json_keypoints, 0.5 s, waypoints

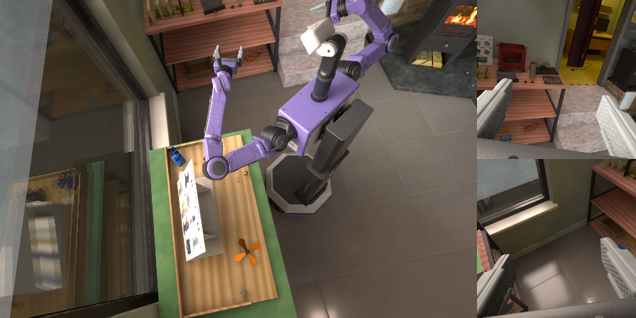R 326 -260 440, 73 47 -50, 57 -82 6, 94. L 468 122 449, 62 -78 -7, -78 -62 0, 94. Base. Camera -256 650 1314, 34 -21 -92, -68 -72 -9
{"right": {"points": [238.8, -316.5, 499.4, 293.8, -213.6, 436.0, 358.7, -307.1, 443.1]}, "left": {"points": [393.8, 215.4, 457.3, 423.9, 86.3, 448.7, 513.0, 157.4, 448.7]}, "base": [0.0, 0.0, 0.000]}

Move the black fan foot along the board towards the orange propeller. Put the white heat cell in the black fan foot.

{"right": {"points": [235.6, -316.5, 500.0, 290.9, -213.6, 436.8, 355.7, -307.1, 444.0]}, "left": {"points": [390.8, 215.5, 458.3, 420.9, 86.4, 449.7, 510.0, 157.6, 450.0]}, "base": [15.4, 0.0, 0.012]}
